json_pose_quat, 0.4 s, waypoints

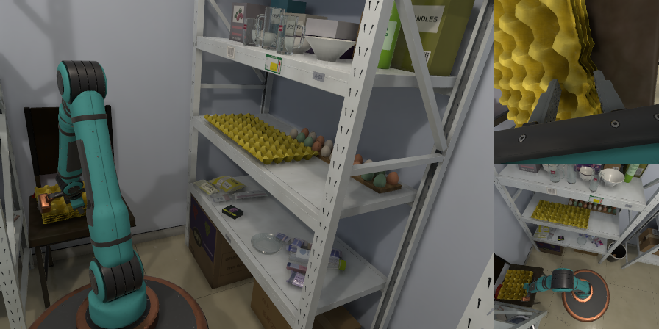R 628 232 554, 54 1 -84, -79 -34 -51, 46. Base. Camera -827 -140 1410, 89 -24 -39, -22 -97 10
{"arm": {"position": [0.628, 0.232, 0.554], "rotation": [0.166, -0.787, 0.548, -0.227], "gripper": 0.046}, "base": [0.000, 0.000, 0.000]}

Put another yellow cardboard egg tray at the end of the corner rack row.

{"arm": {"position": [0.628, 0.233, 0.554], "rotation": [0.167, -0.787, 0.547, -0.231], "gripper": 0.040}}
